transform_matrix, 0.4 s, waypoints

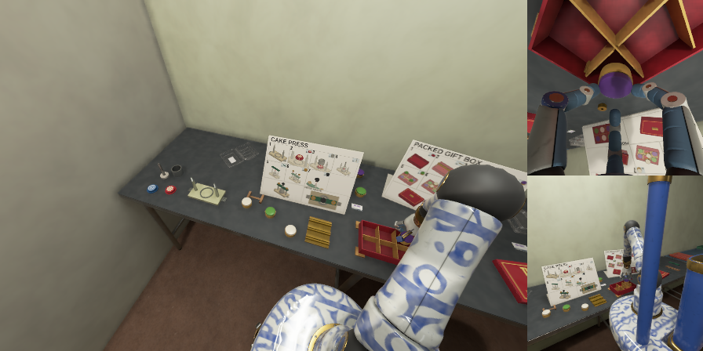R 549 -273 75, 26 -25 -93, 94 29 19, 45, tips 0 -33 147, 28 18 147, -22 13 145. Base. Camera 16 176 812, 65 21 -73, 31 -95 0
matrix: -0.221 0.940 0.261 0.549 0.924 0.287 -0.251 -0.273 -0.311 0.186 -0.932 0.075; gripper: 0.045; thumb: 0.000 -0.033 0.147; index: 0.028 0.018 0.147; middle: -0.022 0.013 0.145
base: 0.000 0.000 0.000

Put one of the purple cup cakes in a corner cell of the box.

matrix: -0.221 0.939 0.263 0.550 0.924 0.288 -0.251 -0.273 -0.312 0.187 -0.932 0.055; gripper: 0.030; thumb: 0.000 -0.026 0.145; index: 0.024 0.011 0.145
